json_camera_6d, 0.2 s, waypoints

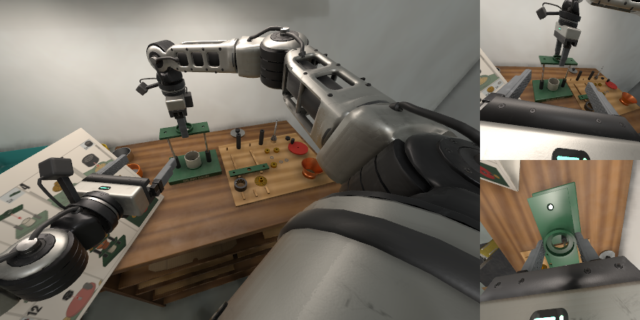R -187 -106 551, 0 72 70, -28 -67 69, 58. L -208 6 368, 10 -56 82, 99 7 -8, 106. Base. Head -44 44. Camera 500, 0 -72 -69
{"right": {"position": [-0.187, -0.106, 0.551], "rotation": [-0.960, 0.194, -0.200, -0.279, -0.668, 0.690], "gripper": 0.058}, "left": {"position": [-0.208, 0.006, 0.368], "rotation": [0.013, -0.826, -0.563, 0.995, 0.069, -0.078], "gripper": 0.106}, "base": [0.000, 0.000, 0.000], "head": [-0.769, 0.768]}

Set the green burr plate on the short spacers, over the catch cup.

{"right": {"position": [-0.187, -0.107, 0.551], "rotation": [-0.960, 0.193, -0.200, -0.279, -0.669, 0.689], "gripper": 0.048}, "left": {"position": [-0.208, 0.006, 0.367], "rotation": [0.013, -0.826, -0.563, 0.995, 0.069, -0.078], "gripper": 0.106}, "base": [0.000, 0.000, 0.000], "head": [-0.768, 0.767]}
